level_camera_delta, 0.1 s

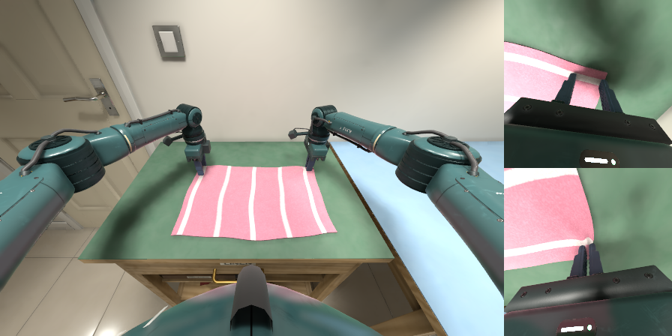R 222 447 517, -1 100 0, 0 0 100, 6. L -190 438 503, 0 100 1, -1 -1 100, 44. Base. Head 0 41. Camera 593, 0 66 75, 100 0 0

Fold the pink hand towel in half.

R501504500500500500501 L500505500500500500500 B500500500
